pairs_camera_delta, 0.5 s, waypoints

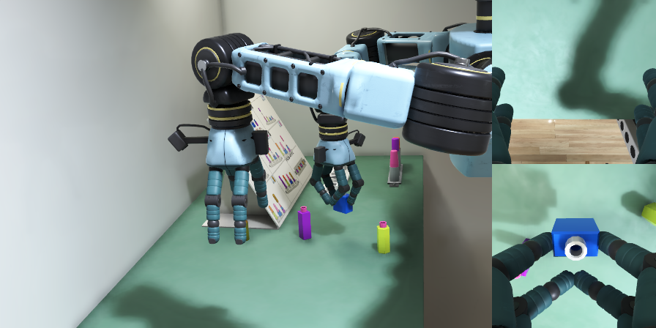R 192 73 1391, 8 96 28, 64 17 -75, 30, tips 19 -22 131, 19 24 132, -19 6 126, -19 -6 126. L -9 73 926, 9 95 29, 25 -30 92, 112, tips 19 66 131, 19 -66 131, -19 -66 131, -19 66 131. Base. Camera 582, -8 -95 -29

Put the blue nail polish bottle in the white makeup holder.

R: position x=+17 y=-76 z=+212 rotation rx=+2.7 ry=+26.5 rz=+7.4 grip=-14 thumb thumb_x=+0 thumb_y=+14 thumb_z=-5 index index_x=+0 index_y=-23 index_z=-9 middle middle_x=+0 middle_y=-3 middle_z=-1 ring ring_x=+0 ring_y=+3 ring_z=-1 | L: position x=+0 y=-1 z=+0 rotation rx=-0.1 ry=+0.0 rz=+0.0 | base forward=+0 left=+0 turn_left=+0.0
